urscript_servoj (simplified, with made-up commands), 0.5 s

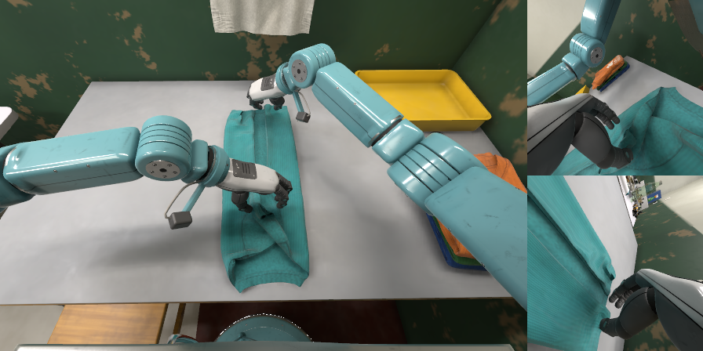R joints 73 5 -51 57 50 -55 -51, 705 -12 42, 48 -13 -87, 23 97 -2, 31, tips 15 24 125, 21 70 126, 4 70 125. L joints 75 38 -80 124 66 -50 4, 390 -1 54, 1 -15 -99, -17 97 -15, 48, tips 15 -15 124, 21 -78 126, 4 -78 125. Torso joints 210. Base. Head 0 56. Camera 181 0 471, 56 0 -83, 0 -100 0
right: servoj([1.2723, 0.0908, -0.8918, 1.0009, 0.8780, -0.9519, -0.8843])
right: rq_move(173)
right: set_thumb([0.015, 0.024, 0.125])
right: set_index([0.021, 0.070, 0.126])
right: set_middle([0.004, 0.070, 0.125])
left: servoj([1.3135, 0.6691, -1.4034, 2.1702, 1.1528, -0.8718, 0.0687])
left: rq_move(128)
left: set_thumb([0.015, -0.015, 0.124])
left: set_index([0.021, -0.078, 0.126])
left: set_middle([0.004, -0.078, 0.125])
set_torso([0.210])
set_base([0.000, 0.000, 0.0000])
set_head([0.0005, 0.9797])

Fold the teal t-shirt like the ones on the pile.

right: servoj([1.2771, 0.0723, -0.8960, 0.9846, 0.8695, -0.9466, -0.8775])
right: rq_move(172)
right: set_middle([0.004, 0.069, 0.125])
left: servoj([1.3444, 0.5425, -1.4293, 2.1864, 0.9614, -1.1239, 0.3968])
left: rq_move(129)
left: set_thumb([0.015, -0.014, 0.124])
set_base([0.000, 0.000, -0.0002])
set_head([0.0007, 0.9784])
